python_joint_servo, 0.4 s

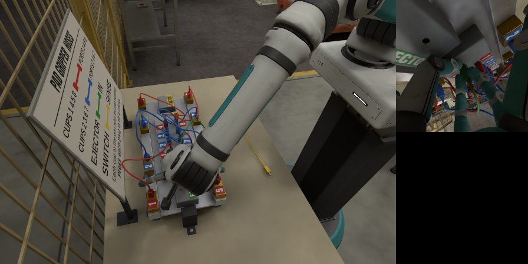R joints -25 61 73 -39 69 138, 648 116 112, 2 -64 -77, -1 -77 64, 14, tips 0 -14 146, 112 -36 130, 11 11 146, -11 10 147, -113 -37 129. Torso joints 806. Base. Camera 695 518 668, -16 -67 -73, -97 22 1
arm.servo_j([-0.442, 1.067, 1.277, -0.680, 1.211, 2.403])
arm.gripper.move(0.014)
arm.move_thumb(0.000, -0.014, 0.146)
arm.move_index(0.112, -0.036, 0.130)
arm.move_middle(0.011, 0.011, 0.146)
arm.move_ring(-0.011, 0.010, 0.147)
arm.move_little(-0.113, -0.037, 0.129)
torso.move(0.806)
base.move(0.000, 0.000, 0.000)

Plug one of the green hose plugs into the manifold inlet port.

arm.servo_j([-0.439, 1.085, 1.276, -0.679, 1.192, 2.409])
arm.gripper.move(0.024)
arm.move_thumb(0.000, -0.016, 0.148)
arm.move_index(0.113, -0.037, 0.129)
arm.move_middle(-0.025, 0.006, 0.126)
arm.move_ring(0.027, 0.003, 0.124)
arm.move_little(-0.113, -0.036, 0.129)
